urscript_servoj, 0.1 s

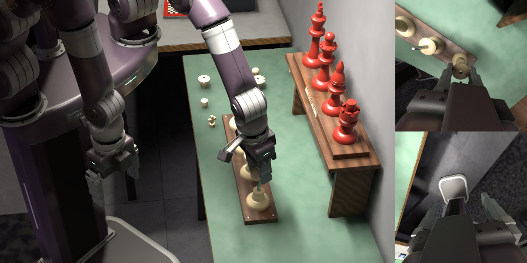R joints -8 18 18 133 0 11 8, 315 -152 202, 0 0 -100, 0 -100 0, 94. L joints -12 28 57 58 -17 36 93, 496 139 130, 7 16 -98, 93 -38 1, 40. Torso joints 803. Base. Camera 1049 -726 1163, -49 57 -66, 77 64 -2
servoj([-0.1435, 0.3173, 0.3122, 2.3213, 0.0002, 0.1914, 0.1430]) # right
rq_move(0) # right
servoj([-0.2015, 0.4894, 0.9933, 1.0132, -0.3000, 0.6248, 1.6300]) # left
rq_move(145) # left
set_torso([0.803])
set_base([0.000, 0.000, 0.0000])

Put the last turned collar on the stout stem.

servoj([-0.2009, 0.4944, 0.9937, 1.0107, -0.3013, 0.6224, 1.6309]) # left
rq_move(161) # left
set_base([0.000, 0.000, -0.0002])
